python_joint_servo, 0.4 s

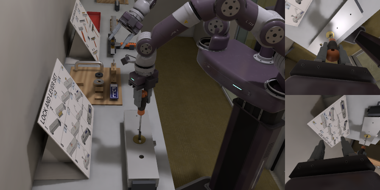R joints 47 21 7 127 94 42 165, 430 -371 339, 72 20 -66, -65 53 -55, 52. L joints -31 48 5 79 0 50 130, 476 -65 247, -2 1 -100, -99 -15 2, 33. Torso joints 876. Base. Camera 971 681 879, -46 -69 -56, -86 50 8
right.servo_j([0.825, 0.366, 0.130, 2.224, 1.642, 0.728, 2.887])
right.gripper.move(0.052)
left.servo_j([-0.548, 0.830, 0.095, 1.371, 0.000, 0.870, 2.271])
left.gripper.move(0.033)
torso.move(0.876)
base.move(0.000, 0.000, 0.000)

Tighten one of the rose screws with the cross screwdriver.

right.servo_j([0.824, 0.367, 0.129, 2.223, 1.642, 0.727, 2.888])
left.servo_j([-0.539, 0.821, 0.103, 1.387, 0.012, 0.848, 2.254])
left.gripper.move(0.023)
